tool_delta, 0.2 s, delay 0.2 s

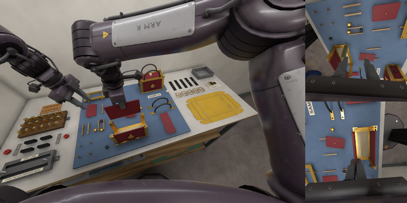R -130 366 283, 0 100 1, 31 0 -95, 3. L -301 372 304, 34 94 3, -8 0 100, 40. Base. Head 0 50. Camera 588, 0 77 64, 100 0 0

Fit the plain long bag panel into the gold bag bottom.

R499501507499499501497 L500500500500500500500 B500500500
